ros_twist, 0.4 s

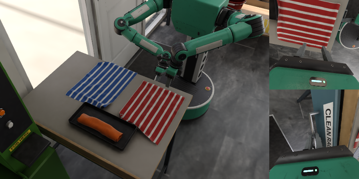R 516 -18 715, 58 6 -81, 81 10 58, 12. L 687 160 990, 10 -8 -99, -99 -12 -9, 56. Base. Camera 1532 536 1941, -54 -39 -75, -59 81 0

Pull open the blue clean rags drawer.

right_twist: {linear: {x: -0.020, y: -0.003, z: -0.002}, angular: {x: 0.00, y: 0.03, z: -0.01}}
right_gripper: {position: 0.000}
left_twist: {linear: {x: 0.000, y: 0.000, z: 0.000}, angular: {x: 0.00, y: 0.00, z: 0.00}}
left_gripper: {position: 0.056}
cmd_vel: {linear: {x: -0.001, y: 0.000}, angular: {z: -0.001}}
